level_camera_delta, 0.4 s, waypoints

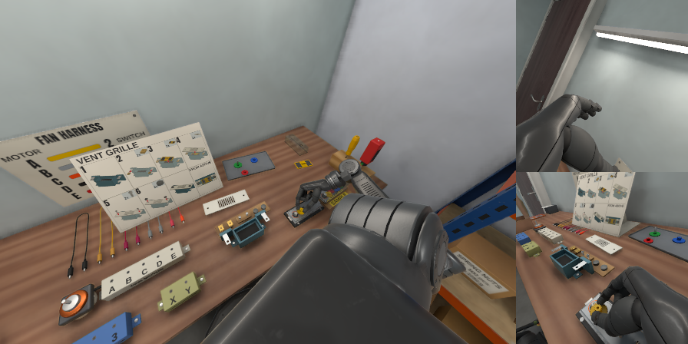R 175 583 348, -35 71 -62, -87 0 49, 2, tips 15 36 125, 15 62 126, 7 44 66, -10 42 59, -21 40 53. L -508 48 50, -33 28 90, 91 33 24, 96, tips 15 12 123, 21 -106 124, 4 -106 125, -13 -107 122, -28 -104 102. Base. Head -42 47. Camera 639, 0 74 68, 100 -1 0

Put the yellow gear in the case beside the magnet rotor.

R500508500500500500498t500506498i501493498m500500500r500500500l500500500 L500500500500500500500t500500500i500500500m500500500r500500500 B500500500 E500500
